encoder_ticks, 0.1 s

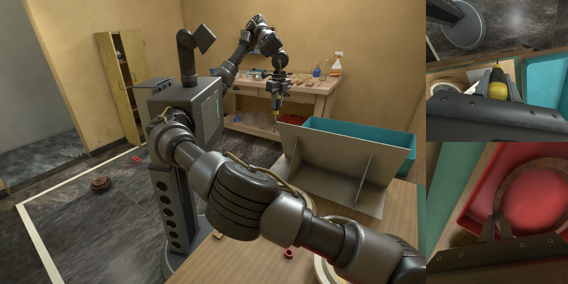R joints 100 44 -127 51 -68 25 -19, 600 -560 50, 4 2 -100, -88 -47 -4, 13. L joints 149 37 -123 132 -64 38 136, 381 255 287, 0 0 -100, 71 71 0, 29. Torso joints 691. Base. Camera 411 -755 634, -31 82 -48, 95 31 -7
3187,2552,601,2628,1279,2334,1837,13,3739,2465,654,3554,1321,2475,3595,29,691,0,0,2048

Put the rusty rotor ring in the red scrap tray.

3173,2523,586,2593,1264,2346,1828,0,3742,2465,655,3555,1320,2479,3596,0,689,0,0,2048
